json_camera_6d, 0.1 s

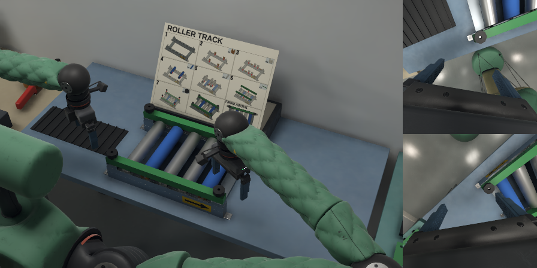R 79 134 1454, 2 72 69, -61 -55 58, 110. L -352 -3 1602, 1 72 69, 53 58 -62, 110. Base. Camera 1322, -1 -72 -69
{"right": {"position": [0.079, 0.134, 1.454], "rotation": [-0.795, 0.431, -0.427, -0.606, -0.546, 0.579], "gripper": 0.110}, "left": {"position": [-0.352, -0.003, 1.602], "rotation": [0.847, -0.376, 0.375, 0.531, 0.582, -0.616], "gripper": 0.110}, "base": [0.000, 0.000, 0.000]}

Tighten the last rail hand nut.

{"done": true}
